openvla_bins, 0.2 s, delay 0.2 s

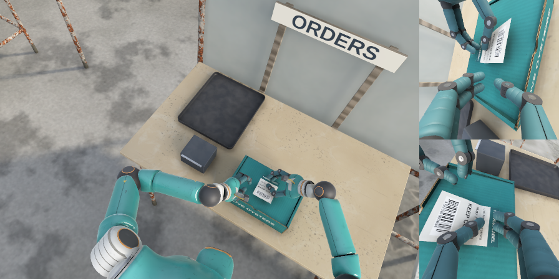R 242 167 1216, -60 -3 80, 37 -90 24, 14, tips 0 -17 146, 12 15 147, -12 14 146. L 136 176 1186, 58 -2 81, -28 93 22, 15, tips 0 17 145, 12 -15 146, -12 -15 147. Base. Camera 2031, 5 -50 -86

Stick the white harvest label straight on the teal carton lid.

128 128 128 128 128 128 28 128 128 128 128 128 128 128 128 128 129 127 135 125 127 128 30 128 128 128 128 128 128 128 128 128 128 128 128
